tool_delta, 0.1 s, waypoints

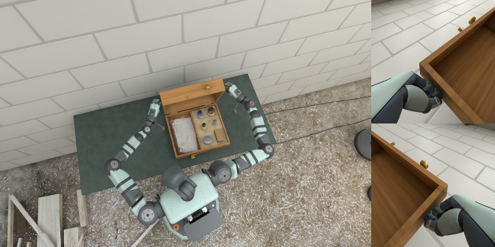R 224 1337 746, -60 55 59, -39 -84 39, 0, tips 11 35 104, 17 41 105, 3 41 105, -10 42 102. L -178 1331 641, 22 57 79, -16 82 -54, 0, tips 10 -34 104, 18 -38 104, 3 -42 105, -11 -42 102. Base. Camera 2484, -1 94 35, 100 1 0

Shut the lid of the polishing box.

R532471473502502498500t501505499i501501501m500499500r500501500 L537539476498503501500t503495500i500497501m500501500r500501500 B500500500
